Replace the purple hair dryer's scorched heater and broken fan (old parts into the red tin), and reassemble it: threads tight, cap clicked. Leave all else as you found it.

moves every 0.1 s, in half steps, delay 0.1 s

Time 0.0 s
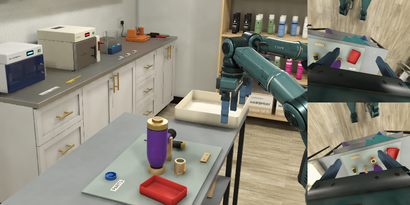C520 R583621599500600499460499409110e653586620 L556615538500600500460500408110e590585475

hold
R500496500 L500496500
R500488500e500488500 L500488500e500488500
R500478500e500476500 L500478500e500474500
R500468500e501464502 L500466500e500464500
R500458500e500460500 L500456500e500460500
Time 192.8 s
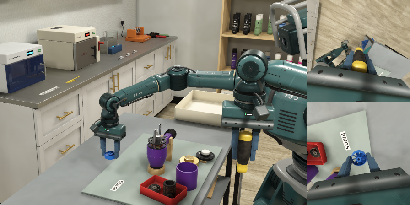C520 R457674590499600500407500537044e521607627 L548608453500600499401500516029e619569434

R500384500499500498497
R500410500499500498497
R500438500500500500497
R500470500500500500497
R500492500500500500497
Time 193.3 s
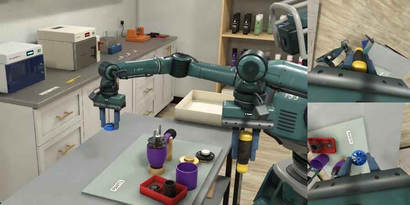C520 R457647590500600500407500537044e522595627 L548608453500600499401500516029e619569434

R500500500500500500497
R500500500500500500497
R500500500500500500497 B500500499
R500502500500500500497 B500500493
R500502500500500500497 B499499482
R499500503500500500497 B499498468
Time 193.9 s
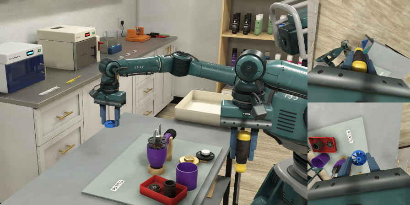C520 R458646592500600500408500539044e523595628 L547608454500600499402500517029e618569434

R499500503 B499497456
B498497445
B497497437
B497496431
B498496427
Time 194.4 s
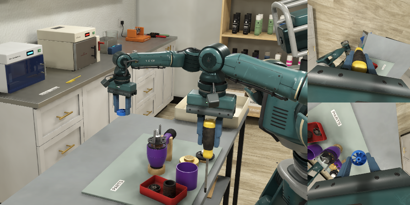C520 R466646622500600500416500554044e537595646 L531608471500600499406501534029e597569439

B498496425
B497496427
B497496431
B498497437
B498497445
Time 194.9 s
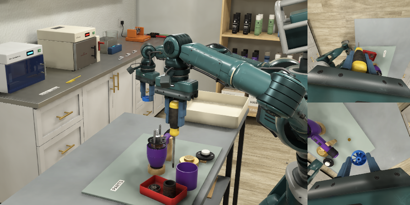C520 R494646670500600499436500576044e566595670 L511608507500600499420501561029e566569454

B499497455
R502500499502500499500 B499498467
B499499480
hold
R499498498
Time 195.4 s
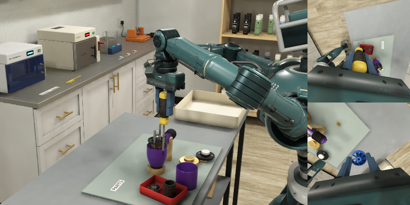C520 R510646688500600500446500584044e585595680 L505608524500600499429501571029e551569466

R499498498500500500497
R500500500500500500497
R501500502500500500497
R501500502500500500497
hold
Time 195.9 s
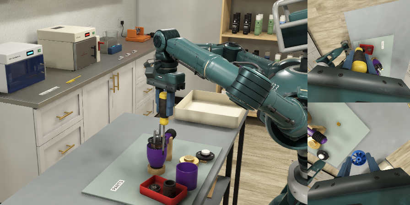C520 R510646687500600500446500584044e584595680 L505608523500600499429500570029e551569466

hold
R500500500500500500497
R500500500500500500497
R500500500500500500497
R500500500500500500497
R500500500500500500497
R500500500500500500497
R500500500500500500497
R500500500500500500497
R500500500500500500497
R500500500500500500497
R499496498500500500497
R501484493500498500497
R499474478500496500497
R495482446500488500500
R492496411500480500500
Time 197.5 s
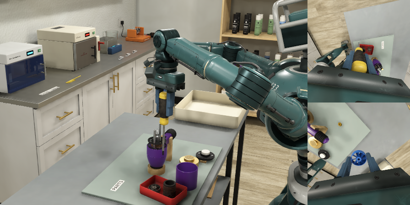C520 R510643685500600500445500583044e584593679 L505608523500600499429500570029e551569466

R489506388500476500500
R487508377500474500500
R489510372499474498500
R489510372499472498500
R487510372500472500500
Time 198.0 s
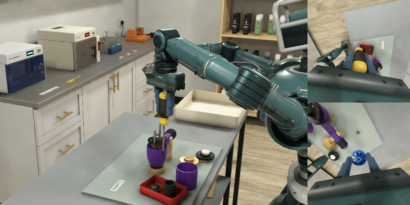C520 R507644655500600500428500569044e579593674 L505608523500600499429500570029e551569466

R487510372498474501500
R489510372498474501500e458496441
R488510374500474500500
R488508383500474500500
R490510398498478501500
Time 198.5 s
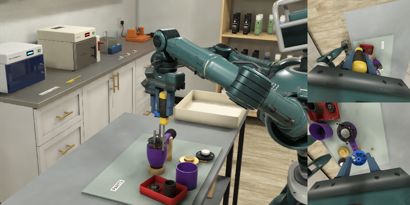C520 R503646620500600501413500548044e568592658 L505608523500600499429500570029e551569466

R495516432498486501500
R497520465500492500500
R499516489
R499510498
hold
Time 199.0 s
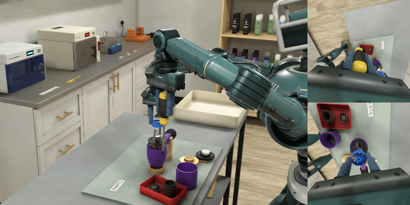C520 R502650604500600500407500537044e562595648 L505608523500600499429500570029e551569466

R500502500
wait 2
R500500500500500500497
hold
R500500500500500500497
R500500500500500500497
R500500500500500500497
R500500500500500500497
R500500500500500500497
R500500500500500500497
R501502502500500500497
R501512502500500500497
R499520503
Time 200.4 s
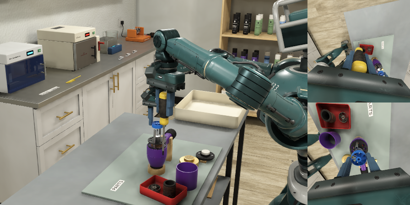C520 R502652604500600500407500537044e562595648 L505608523500600499429500570029e551569466

R498518501
R500510500
R500504500
R500502500
hold
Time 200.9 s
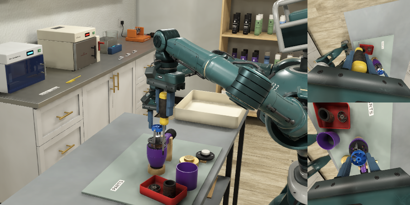C520 R502655604500600500407500537044e562597648 L505608523500600499429500570029e551569466

R500500500500500500497
R500504500500500500497
R500520500
R500534500
R502528499
R500514500
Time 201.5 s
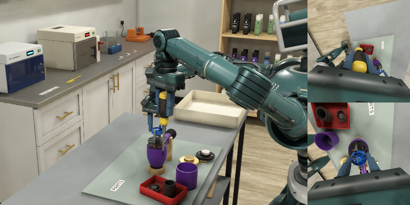C520 R502659604500600500407500537044e562599648 L505608523500600499429500570029e551569466

R500506500
R500502500
hold
hold
R500502500500500500513
R500500500
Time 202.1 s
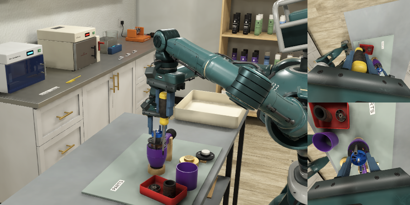C520 R502661604500600500407500537044e562600648 L505608523500600499429500570029e551569466

hold
hold
R500494500
R500470500
R500450504500504500497
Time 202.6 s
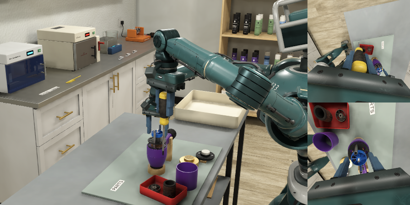C520 R502660604500600500407500537057e562600648 L505608523500600499429500570029e551569466

R498448517500516500500
R497462536500534500497
R492480559500558500500
R488496577500574500497
R488502586500582500500
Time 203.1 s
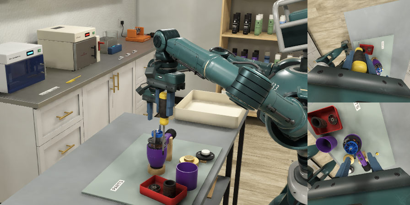C520 R500650614500600500425500566048e564595652 L505608523500600499429500570029e551569466

R490502590498586501497
R488502591500588500500
R487506589500588500497
R488518586500586500500
R488538582500580500497
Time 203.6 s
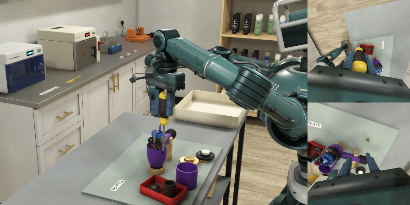C520 R497651638500600499497501600042e568595661 L505608523500600499429500570029e551569466

R490570565501562502500e504526511
R494596542501542502497
R497612520500522500500
R498616505500506500497
R498610501
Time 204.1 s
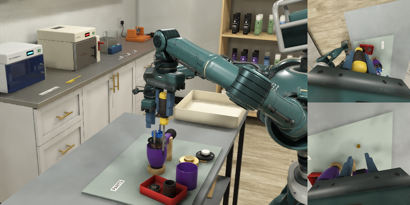C520 R495675651500600499539501592033e569605663 L505608523500600499429500570029e551569466

R500594500501498502497
R499564498
R500536500500500500497
R500516500
R500506500
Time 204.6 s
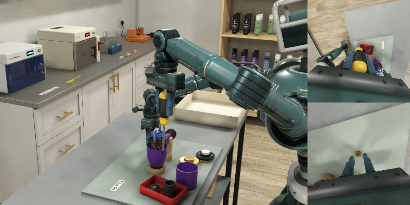C520 R495694651500600500539500592027e567617659 L505608523500600499429500570029e551569466

R499502498
hold
R500500500
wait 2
R500504500
R502520499
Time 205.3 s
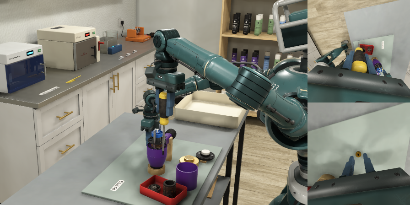C520 R495694651500600500539500592027e567617659 L505608523500600499429500570029e551569466

R502536499
R502534499
R501520497
hold
hold
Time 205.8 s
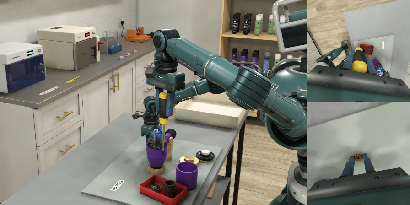C520 R496701651500600500539500592027e567621657 L505608523500600499429500570029e551569466

R498500501500500500473
hold
hold
hold
hold
